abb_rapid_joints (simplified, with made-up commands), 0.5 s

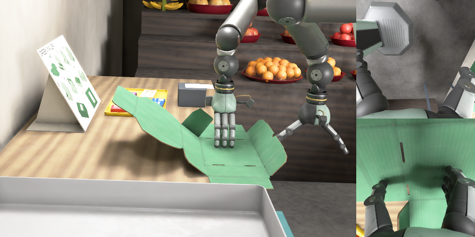R joints 90 20 -116 91 -64 0 68, 521 -101 798, 0 1 -100, -3 100 1, 125, tips 0 -74 145, 23 69 147, 0 69 147, -23 69 147. L joints 92 1 -121 128 -65 -19 30, 269 18 802, 3 0 -100, 100 -5 3, 126, tips 0 100 127, 23 -102 129, 0 -102 129, -23 -103 128. Torso joints 729. Base. Camera 712 1537 1309, -3 -96 -27, -100 2 4
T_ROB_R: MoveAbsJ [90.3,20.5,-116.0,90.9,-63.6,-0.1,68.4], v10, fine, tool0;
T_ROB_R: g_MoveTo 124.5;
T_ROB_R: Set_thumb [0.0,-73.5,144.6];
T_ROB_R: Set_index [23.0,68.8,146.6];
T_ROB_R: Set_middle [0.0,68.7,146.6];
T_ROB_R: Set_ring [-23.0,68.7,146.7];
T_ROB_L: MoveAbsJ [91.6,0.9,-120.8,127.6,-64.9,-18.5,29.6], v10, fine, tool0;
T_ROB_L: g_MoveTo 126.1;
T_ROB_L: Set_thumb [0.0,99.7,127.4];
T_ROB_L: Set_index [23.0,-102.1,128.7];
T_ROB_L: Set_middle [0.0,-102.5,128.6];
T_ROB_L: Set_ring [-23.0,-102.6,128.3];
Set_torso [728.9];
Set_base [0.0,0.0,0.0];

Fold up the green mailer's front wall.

T_ROB_R: MoveAbsJ [89.4,20.0,-116.7,90.1,-63.0,-0.7,68.2], v10, fine, tool0;
T_ROB_R: g_MoveTo 109.5;
T_ROB_R: Set_thumb [0.0,-70.1,145.3];
T_ROB_R: Set_index [23.0,67.7,147.6];
T_ROB_R: Set_middle [0.0,67.7,146.9];
T_ROB_R: Set_ring [-23.0,68.8,147.7];
T_ROB_L: MoveAbsJ [93.8,4.5,-122.0,120.7,-63.4,-18.5,19.3], v150, fine, tool0;
T_ROB_L: Set_thumb [0.0,105.5,121.8];
T_ROB_L: Set_index [23.0,-101.9,128.0];
T_ROB_L: Set_middle [0.0,-102.6,128.0];
T_ROB_L: Set_ring [-23.0,-102.4,127.8];
Set_torso [728.0];
Set_base [0.0,-0.1,0.0];
